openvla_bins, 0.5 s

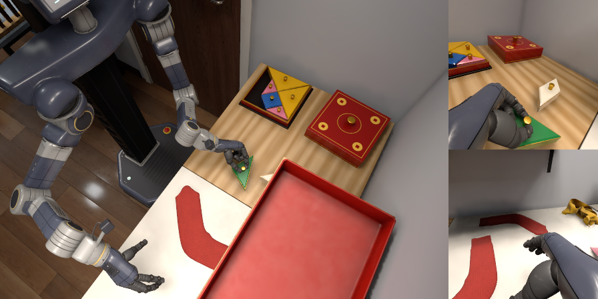R -206 317 829, 53 11 84, 47 79 -40, 96, tips 15 -12 123, 21 106 124, 4 106 125, -13 107 122, -28 104 102. L 67 64 1051, 42 83 36, -83 51 -21, 3, tips 15 -33 124, 16 -58 126, 7 -43 72, -10 -41 63, -21 -39 58. Base. Camera 1806, -4 -44 -90

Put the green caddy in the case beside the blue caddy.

128 128 128 128 128 128 255 128 128 128 128 128 128 128 128 128 128 128 128 128 128 128 134 65 103 128 121 113 0 129 127 128 128 128 128 128 128 125 128 127 125 128 127 125 128 128 128
